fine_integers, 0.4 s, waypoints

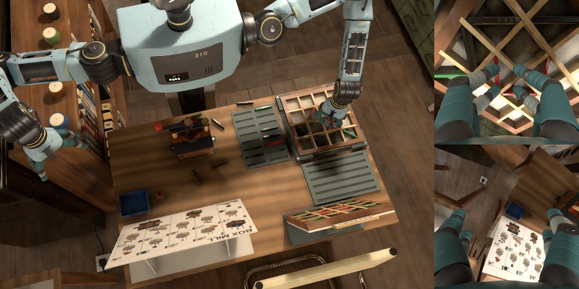R 285 -394 353, 0 0 -100, -50 87 0, 112, tips 19 -66 131, 19 66 131, -19 66 131, -19 -66 131. L 234 472 41, 1 0 -100, -72 -70 -1, 18, tips 19 17 131, 19 -17 131, -19 -17 131, -19 17 131. Base. Camera 686 -37 1232, -35 6 -93, 23 97 -2
28500,-39379,35329,-8079,30358,-1,11170,1858,-6587,13115,1857,6571,13121,-1857,6571,13121,-1857,-6575,13119,23434,47184,4062,-28898,12219,-101,1775,1858,1674,13112,1857,-1721,13064,-1857,-1682,13140,-1857,1724,13137,0,0,0

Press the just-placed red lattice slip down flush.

28526,-39382,35318,-8078,30362,-1,11170,1858,-6583,13117,1857,6567,13123,-1857,6567,13122,-1857,-6567,13123,23405,47158,3443,-28908,12223,-45,1777,1858,1679,13109,1857,-1710,13069,-1857,-1695,13135,-1857,1716,13116,-11,13,2
